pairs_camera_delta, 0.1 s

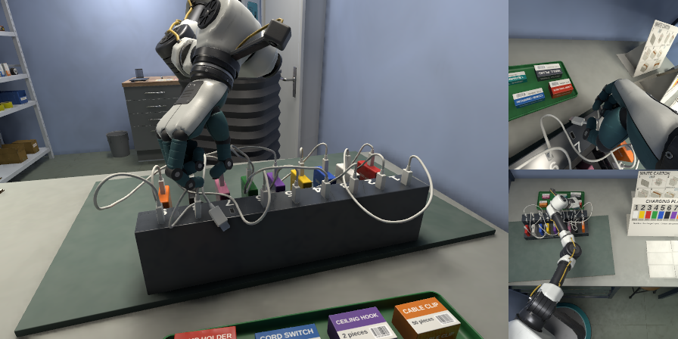R -63 21 400, 17 94 31, -65 34 -68, 6, tips 18 32 106, 18 62 108, 6 43 74, -10 40 66, -22 39 59. Base. Camera 347, -2 -92 -39

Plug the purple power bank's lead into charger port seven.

position x=+2 y=-4 z=+2 rotation rx=-2.3 ry=-7.3 rz=+7.0 grip=+2 thumb thumb_x=+0 thumb_y=-1 thumb_z=+1 index index_x=+0 index_y=+1 index_z=+1 middle middle_x=+0 middle_y=+0 middle_z=+0 ring ring_x=+0 ring_y=+0 ring_z=+0 little little_x=+1 little_y=+0 little_z=+1 | base forward=+0 left=+0 turn_left=+0.0
